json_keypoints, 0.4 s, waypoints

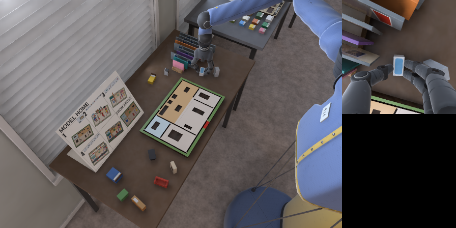R 640 -617 32, -4 -1 -100, -100 -5 4, 24, tips 0 -25 177, 15 21 178, -15 21 178. Base. Camera 526 592 1285, 14 -55 -82, -97 -26 1
{"arm": {"points": [645.0, -616.2, 151.4, 662.0, -616.1, 30.7, 618.3, -618.2, 32.4], "thumb": [0.0, -25.1, 176.9], "index": [15.2, 21.3, 178.2], "middle": [-15.2, 21.1, 178.4]}, "base": [0.0, 0.0, 0.000]}

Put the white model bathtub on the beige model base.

{"arm": {"points": [645.2, -614.5, 153.9, 653.6, -614.8, 33.5, 627.6, -616.1, 34.5], "thumb": [0.0, 2.9, 163.9], "index": [15.2, 0.3, 169.2], "middle": [-15.2, 0.1, 169.4]}, "base": [-0.1, 0.1, 0.000]}
